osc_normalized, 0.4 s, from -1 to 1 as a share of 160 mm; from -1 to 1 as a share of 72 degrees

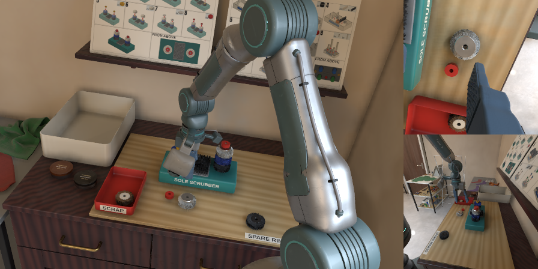R 481 245 144, 1 0 -100, -99 11 -1, 68. Camera -409 270 855, 84 -5 -54, 1 -99 11

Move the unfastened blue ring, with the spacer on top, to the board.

[0.402, 0.116, 0.315, 0.000, 0.000, 0.000, -0.52]
